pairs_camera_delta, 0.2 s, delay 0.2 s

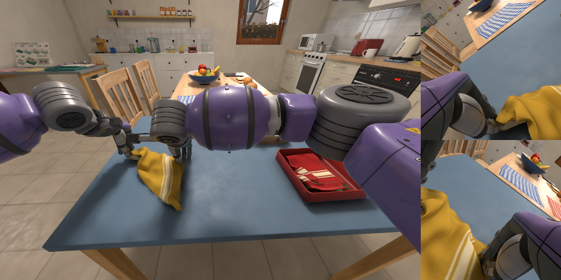R -98 64 475, 0 81 58, -6 -58 81, 0, tips 16 41 122, 21 55 124, 4 56 124, -13 53 122. L -263 37 468, 0 82 58, 5 58 -82, 0, tips 13 -40 125, 20 -52 126, 5 -47 126, -12 -47 122. Base. Camera 338, 0 -82 -57

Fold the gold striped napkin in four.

R: position x=+0 y=-2 z=-1 rotation rx=+0.0 ry=+0.0 rz=+0.0 thumb thumb_x=+1 thumb_y=+17 thumb_z=-7 index index_x=+0 index_y=-11 index_z=-4 middle middle_x=+0 middle_y=-6 middle_z=-2 ring ring_x=+0 ring_y=-1 ring_z=+0 | L: position x=+0 y=+0 z=+0 thumb thumb_x=+4 thumb_y=-20 thumb_z=-7 index index_x=-1 index_y=+13 index_z=-5 middle middle_x=+0 middle_y=+5 middle_z=-3 ring ring_x=+0 ring_y=-1 ring_z=+0 | base forward=+0 left=+0 turn_left=+0.0
